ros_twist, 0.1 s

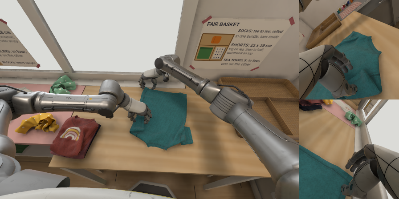R 698 109 886, 0 5 -100, 9 99 5, 43, tips 14 21 134, 25 80 135, 7 80 135, -11 81 131. L 452 112 897, 0 0 -100, -13 99 0, 40, tips 14 -23 134, 24 -79 135, 7 -79 135, -11 -79 131. Base. Head 9 52. Camera 131 13 1495, 61 9 -79, 15 -99 0

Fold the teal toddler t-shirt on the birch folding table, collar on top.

right_twist: {linear: {x: 0.002, y: 0.011, z: -0.024}, angular: {x: 0.00, y: 0.00, z: 0.00}}
right_gripper: {position: 0.043}
right_thumb: {thumb_x: 0.000, thumb_y: 0.000, thumb_z: 0.000}
right_index: {index_x: 0.000, index_y: 0.000, index_z: 0.000}
right_middle: {middle_x: 0.000, middle_y: 0.000, middle_z: 0.000}
right_ring: {ring_x: 0.000, ring_y: 0.000, ring_z: 0.000}
left_twist: {linear: {x: 0.003, y: -0.002, z: -0.041}, angular: {x: 0.00, y: 0.00, z: 0.00}}
left_gripper: {position: 0.040}
left_thumb: {thumb_x: 0.000, thumb_y: 0.000, thumb_z: 0.000}
left_index: {index_x: 0.000, index_y: 0.000, index_z: 0.000}
left_middle: {middle_x: 0.000, middle_y: 0.000, middle_z: 0.000}
left_ring: {ring_x: 0.000, ring_y: 0.000, ring_z: 0.000}
cmd_vel: {linear: {x: 0.000, y: 0.000}, angular: {z: 0.00}}
head: {pan: 0.00, tilt: 0.00}
